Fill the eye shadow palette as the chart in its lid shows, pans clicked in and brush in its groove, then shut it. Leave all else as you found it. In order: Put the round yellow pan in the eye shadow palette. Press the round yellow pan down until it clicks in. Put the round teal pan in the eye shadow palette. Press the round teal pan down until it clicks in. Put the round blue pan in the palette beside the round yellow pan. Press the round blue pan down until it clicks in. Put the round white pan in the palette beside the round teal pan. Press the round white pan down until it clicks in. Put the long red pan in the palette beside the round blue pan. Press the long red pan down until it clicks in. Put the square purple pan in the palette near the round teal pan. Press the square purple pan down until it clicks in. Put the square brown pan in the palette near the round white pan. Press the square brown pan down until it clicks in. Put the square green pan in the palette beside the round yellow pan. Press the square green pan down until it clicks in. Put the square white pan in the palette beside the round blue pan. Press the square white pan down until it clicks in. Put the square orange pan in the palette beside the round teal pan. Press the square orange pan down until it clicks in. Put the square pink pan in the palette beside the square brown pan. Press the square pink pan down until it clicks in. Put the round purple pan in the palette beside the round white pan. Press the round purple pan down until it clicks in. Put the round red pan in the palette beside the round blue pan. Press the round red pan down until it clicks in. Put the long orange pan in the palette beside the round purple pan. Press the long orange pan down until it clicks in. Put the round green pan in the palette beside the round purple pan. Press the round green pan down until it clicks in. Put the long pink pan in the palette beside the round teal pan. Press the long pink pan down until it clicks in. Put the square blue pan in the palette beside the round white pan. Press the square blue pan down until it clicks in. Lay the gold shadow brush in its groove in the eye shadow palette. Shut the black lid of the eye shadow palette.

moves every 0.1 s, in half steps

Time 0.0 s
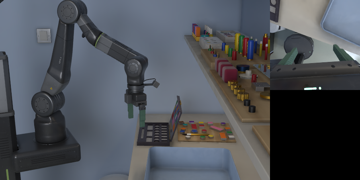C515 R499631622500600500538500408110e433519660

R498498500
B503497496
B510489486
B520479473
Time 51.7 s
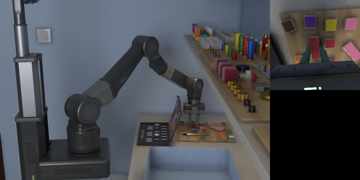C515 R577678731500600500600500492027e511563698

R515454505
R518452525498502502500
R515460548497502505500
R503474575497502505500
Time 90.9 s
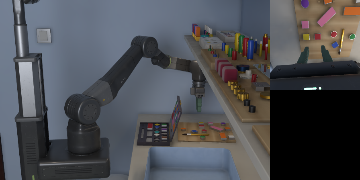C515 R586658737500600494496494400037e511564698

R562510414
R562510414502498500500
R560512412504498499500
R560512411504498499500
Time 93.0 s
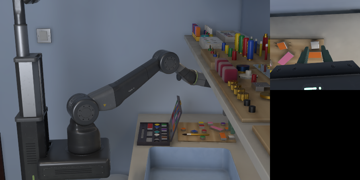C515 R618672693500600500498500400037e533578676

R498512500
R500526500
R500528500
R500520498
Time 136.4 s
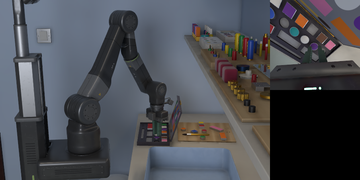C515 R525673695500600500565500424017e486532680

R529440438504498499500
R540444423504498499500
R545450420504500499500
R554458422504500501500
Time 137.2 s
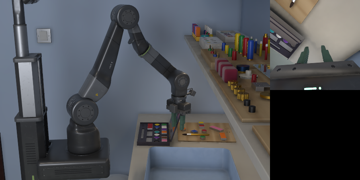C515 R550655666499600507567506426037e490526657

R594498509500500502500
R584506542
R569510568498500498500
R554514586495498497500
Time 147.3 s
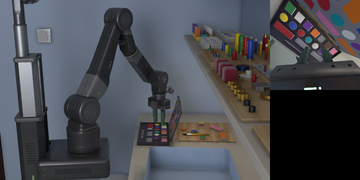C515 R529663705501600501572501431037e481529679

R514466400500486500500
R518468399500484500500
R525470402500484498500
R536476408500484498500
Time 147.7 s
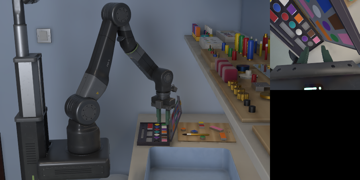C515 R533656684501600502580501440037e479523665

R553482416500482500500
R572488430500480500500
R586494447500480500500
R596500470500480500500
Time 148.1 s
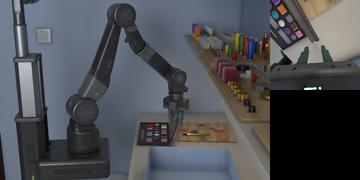C515 R548653668500600503588501452037e487525658

R598504490498480500500
R597512513498482498500
R592520532497482497500
R585526548495482497500
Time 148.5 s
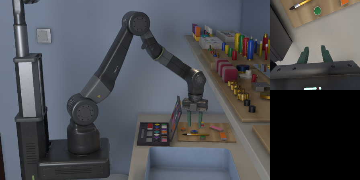C515 R570656670500600502594501466037e502534661

R580530556495482497500
R578530556497484497500
R579526558500484498500
R583522557500484500500
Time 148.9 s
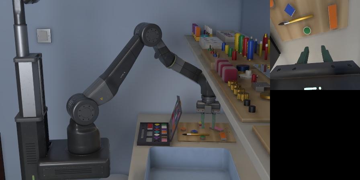C515 R588662683501600499598499478037e514548670

R582520553500484500500
R577520548502486500500
R567520540502488502500
R542528523502492500500
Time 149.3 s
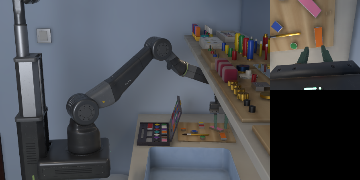C515 R605667694499600500599501489037e525565676

R517532511
R502520502
R500506498500500500500
hold
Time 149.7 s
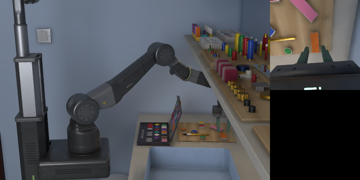C515 R608672695500600500600500491037e528569678

hold
R500510498
R500524498500502500500
R500528498
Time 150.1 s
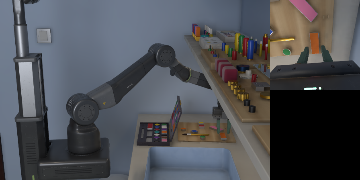C515 R608675695499600500600501490037e529571678

R500522498
R498514498
R498506498
hold
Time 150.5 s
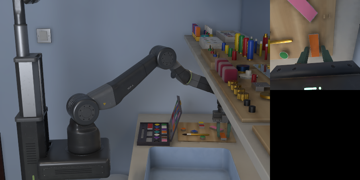C515 R608679695499600500599501490037e530573678

hold
R500498500502500500463
hold
R498498498
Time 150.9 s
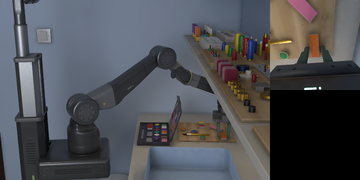C515 R608679695500600501599501490037e530573678

hold
hold
hold
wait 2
R497478497
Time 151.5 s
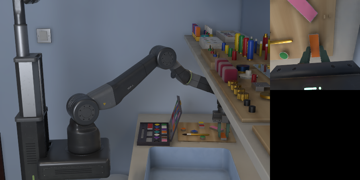C515 R608678695499600500599501490027e530573678

R490458490
R465456471
R440466452502498502500
R423476440
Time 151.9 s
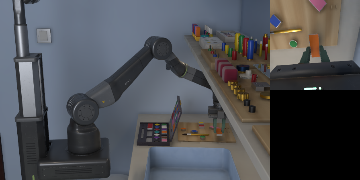C515 R599670688500600502600501491027e524562674

R415484435502498502500
R413490434502498502500
R413492434502498502500
R410494436502500502500
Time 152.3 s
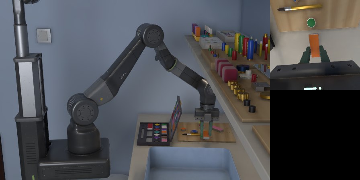C515 R580668674499600504600501492027e515547666

R409494441502500502500
R406494448
R401494455500498502500
R398494466500498500500
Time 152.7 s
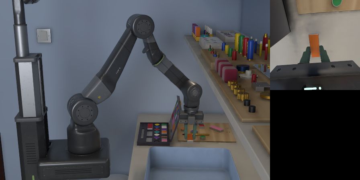C515 R559667663499600505600502493027e505536659

R394492477
R394492495498500500500
R396496513496500501500
R407500542
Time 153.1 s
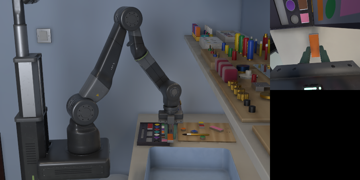C515 R536666663499600503600501493027e492528659

R419504566498500500500
R428506580498500500500
R435510585498500498500
R443514585498500498500
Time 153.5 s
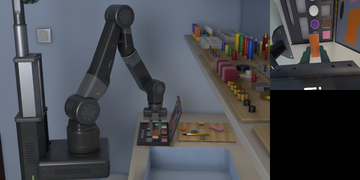C515 R521668681500600501600500493027e483526669

R452518577498500500500
R468526550
R485530526
R496520509
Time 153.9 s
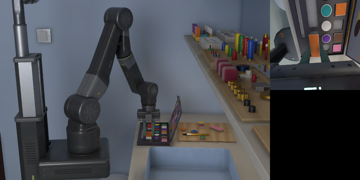C515 R515674691500600500600500493027e481529680

hold
hold
hold
R500508498
R500516498
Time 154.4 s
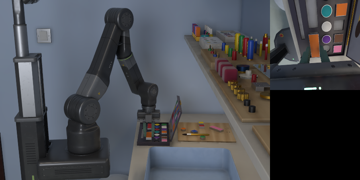C515 R515675691500600500600500493027e482530681

R500514498
R500510498
R500510498
R500508498
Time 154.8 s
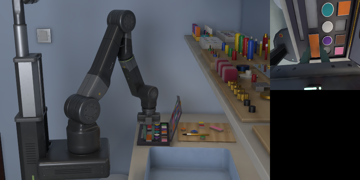C515 R515678691500600500600500493027e484532683

R500504498
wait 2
R500498498500500500510
R500498498500500500504
hold
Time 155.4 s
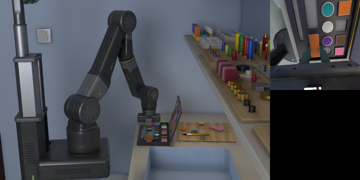C515 R515679691500600500600500493027e485533683

hold
hold
hold
R498498500
R500490508
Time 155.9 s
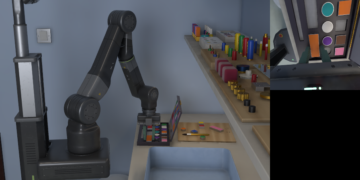C515 R515679691500600500600500493031e485533683

R501482514
R500486508
hold
hold
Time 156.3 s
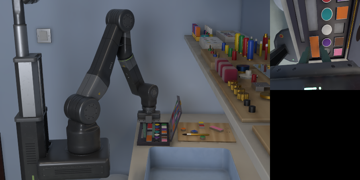C515 R515676693500600500600500493031e483531683

R498500500500500500486
hold
R500498498
hold
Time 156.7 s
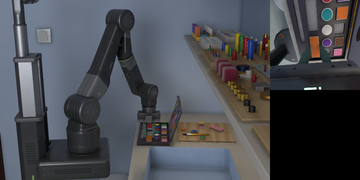C515 R515676693500600500600500493023e483531683

hold
hold
hold
R500506498
R500512498
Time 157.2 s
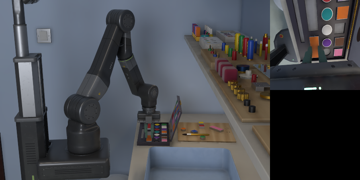C515 R515677693500600500600500493017e483532683

R498514498
R498512500
R500518498
R500522498
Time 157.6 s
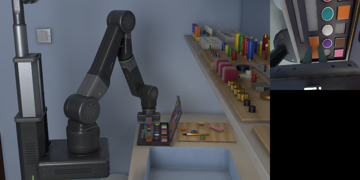C515 R515678693500600500600500493017e484533684

hold
hold
R500508498
R500494498
R503472495
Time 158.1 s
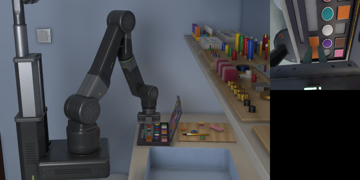C515 R515678693500600500600500493017e484532684

R508452488502500498520
R525440466503502497500
R542436443
R556438432503502497500
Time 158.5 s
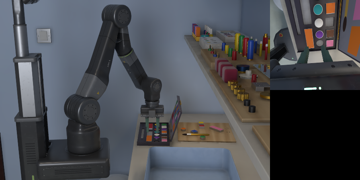C515 R521666686501600502600499492037e479525671

R564446430503502497500
R574454436504504499500
R582462444
R593476456
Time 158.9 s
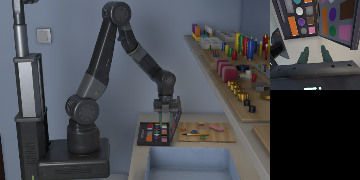C515 R537655672502600505599499489037e481523659

R600488471500500502500
R606496488
R605500503500502502500
R597508529498502502500
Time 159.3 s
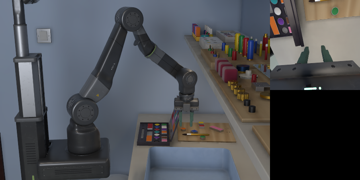C515 R560654669500600505599501489037e495529659

R586516552496502501500
R569528570496502499500
R555538578495502497500
R544548578495502497500
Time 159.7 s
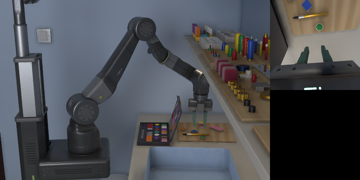C515 R577660683499600502599501488037e507541669

R537552572
R523550546498500498500
R509542521
R501522506
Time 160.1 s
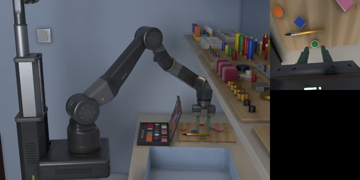C515 R582671694499600499599500487037e514551677

hold
hold
R498512498
R498526498502502500500
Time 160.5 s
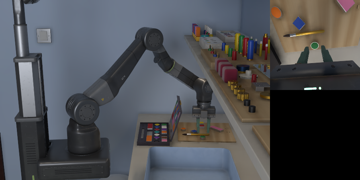C515 R582673694500600500599500487037e515552678

R498528498
R500520498
R500514498
R500508498
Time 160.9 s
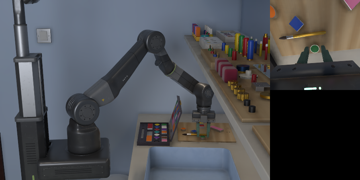C515 R582678694500600500599500486037e517555679

hold
hold
R498498498500500500463
hold
hold
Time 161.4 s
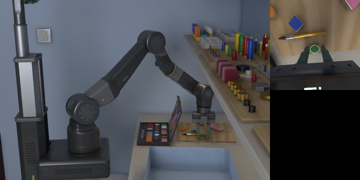C515 R582679694500600500599500486034e517555679

hold
hold
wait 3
R498480498
R496466493
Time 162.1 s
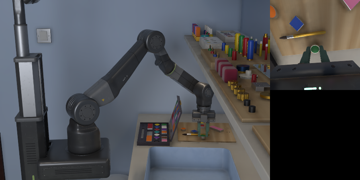C515 R582676694500600500599500486026e517554678

R486478466504498501500
R476498438509498502500
R465502420509498502500
R458500413509498504500
